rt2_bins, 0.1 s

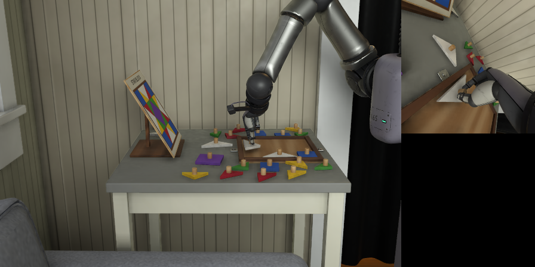R 401 -212 36, -10 1 -99, -6 -100 0, 3, tips 14 28 105, 14 49 105, 5 38 53, -9 37 47. Base. Camera 799 1001 406, -19 -95 -27, -98 20 -2

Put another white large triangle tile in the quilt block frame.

0 129 128 127 128 128 128 254 128 128 128 128 128 128 128 128 128 128 128 128 128 128 128
